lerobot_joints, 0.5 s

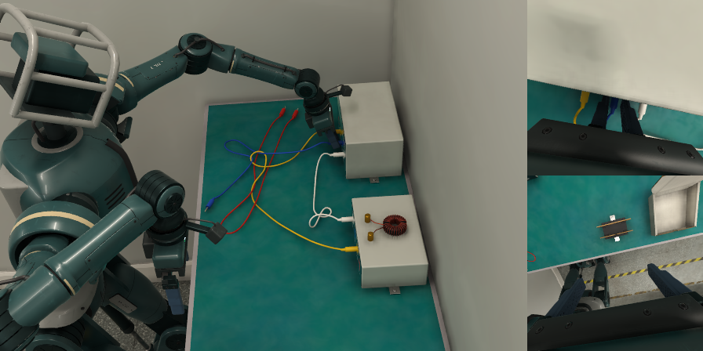R joints 3 116 29 125 -50 98 -136, 281 -307 357, 0 0 -100, 0 -100 0, 110. L joints 87 51 -110 61 96 -51 11, 613 433 49, 33 0 -94, 0 -100 0, 21. Torso joints 406. Base. Camera 491 -1168 1344, -4 75 -66, 100 -1 -8
{"right_j1.pos": 3.1, "right_j2.pos": 116.3, "right_j3.pos": 29.4, "right_j4.pos": 124.9, "right_j5.pos": -49.6, "right_j6.pos": 98.4, "right_j7.pos": -135.6, "right_grip.pos": 100, "left_j1.pos": 87.3, "left_j2.pos": 50.6, "left_j3.pos": -109.8, "left_j4.pos": 60.8, "left_j5.pos": 95.5, "left_j6.pos": -51.1, "left_j7.pos": 10.7, "left_grip.pos": 19, "t1.pos": 406.4, "forward.pos": 0.0, "left.pos": 0.0, "turn_left.pos": 0.0}

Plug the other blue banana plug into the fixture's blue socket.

{"right_j1.pos": 3.1, "right_j2.pos": 116.3, "right_j3.pos": 29.4, "right_j4.pos": 124.8, "right_j5.pos": -49.6, "right_j6.pos": 98.4, "right_j7.pos": -135.7, "right_grip.pos": 100, "left_j1.pos": 93.6, "left_j2.pos": 65.8, "left_j3.pos": -107.6, "left_j4.pos": 85.8, "left_j5.pos": 92.9, "left_j6.pos": -56.5, "left_j7.pos": -2.0, "left_grip.pos": 28, "t1.pos": 406.3, "forward.pos": 0.0, "left.pos": 0.0, "turn_left.pos": 0.0}
